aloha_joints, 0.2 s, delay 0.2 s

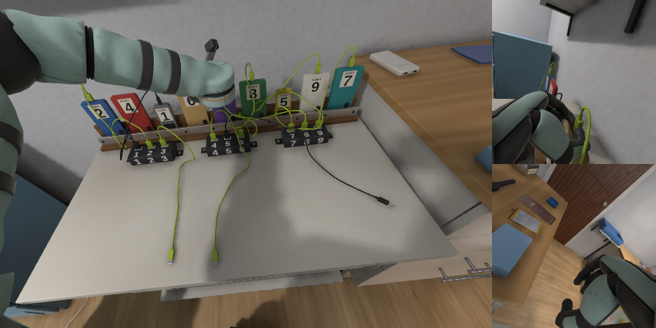R joints 157 83 -124 122 -132 138 -89, 444 -327 215, 0 0 -100, -1 -100 0, 15, tips 14 20 91, 14 59 92, 6 36 62. L joints 129 57 -124 92 -159 110 -21, 687 344 168, 81 31 -50, 34 -94 -2, 2, tips 18 -28 90, 15 -48 91, 5 -38 52. Torso joints 120. Base. Head 16 33. Camera 233 24 437, 61 23 -76, 26 -96 -8
[2.250, 0.994, -2.163, 1.607, -2.769, 1.926, -0.371, 0.03, 0.018, -0.028, 0.090, 0.015, -0.048, 0.091, 0.005, -0.038, 0.052, 2.741, 1.449, -2.170, 2.123, -2.304, 2.415, -1.553, 0.19, 0.014, 0.020, 0.091, 0.014, 0.059, 0.092, 0.006, 0.036, 0.062, 0.120, 0.000, 0.000, 0.000, 0.281, 0.575]

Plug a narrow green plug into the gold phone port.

[2.230, 0.985, -2.161, 1.594, -2.770, 1.917, -0.361, 0.01, 0.016, -0.045, 0.081, 0.019, -0.032, 0.080, 0.005, -0.038, 0.052, 2.740, 1.445, -2.170, 2.118, -2.303, 2.415, -1.554, 0.19, 0.015, 0.020, 0.091, 0.014, 0.059, 0.092, 0.006, 0.036, 0.063, 0.120, 0.000, 0.000, -0.001, 0.279, 0.575]
